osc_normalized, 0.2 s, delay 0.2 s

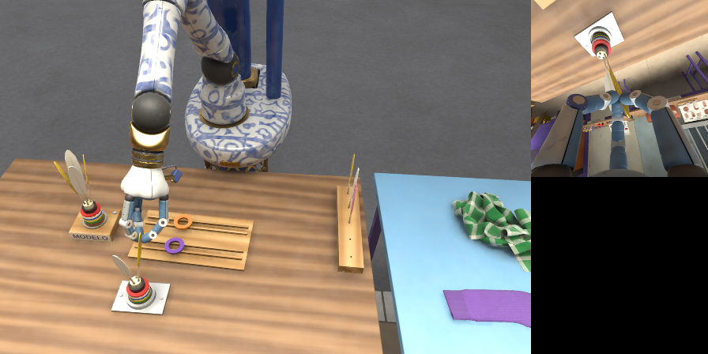R 647 -78 216, 51 -11 -85, 74 57 37, 0, tips 0 -10 144, 5 6 143, -6 0 142. Base. Camera 1155 207 885, -72 -5 -69, -7 100 1

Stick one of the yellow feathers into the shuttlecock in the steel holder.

[0.007, 0.002, -0.018, 0.000, 0.000, 0.000, 1.00, 0.000, 0.000, 0.000, 0.000, 0.000, 0.000, 0.000, 0.000, 0.000, 0.000, 0.000, 0.000]
